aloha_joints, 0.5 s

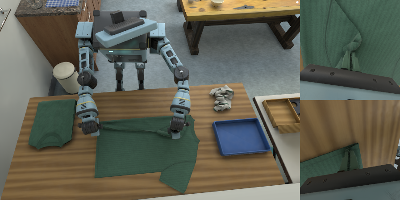R joints 111 -4 -77 13 80 -107 -80, 619 -148 33, -39 -3 -92, -92 -11 39, 4. L joints 118 31 -100 44 97 -81 -71, 672 359 33, -1 0 -100, 99 11 -1, 4. Torso joints 372. Base. Camera 1046 200 1172, -49 0 -87, -1 100 1
[2.051, 0.540, -1.750, 0.773, 1.691, -1.417, -1.238, 0.04, 1.940, -0.068, -1.343, 0.220, 1.394, -1.866, -1.395, 0.04, 0.372, 0.000, 0.000, 0.000]

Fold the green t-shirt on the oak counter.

[2.047, 0.542, -1.751, 0.777, 1.690, -1.412, -1.236, 0.05, 1.905, 0.039, -1.309, 0.452, 1.386, -1.868, -1.275, 0.00, 0.372, 0.000, 0.000, 0.000]
